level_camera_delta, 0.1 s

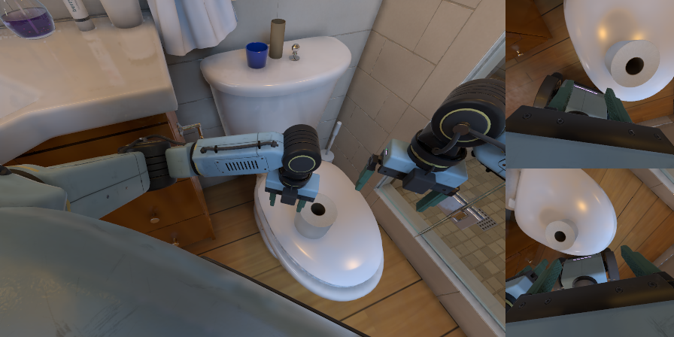R 285 387 229, 0 100 1, 91 0 -41, 110. L 87 499 268, 0 100 0, 97 1 -26, 58. Camera 670, 0 79 61, 100 0 0

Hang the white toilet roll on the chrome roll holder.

R530500469499500500500 L564506508500495499500
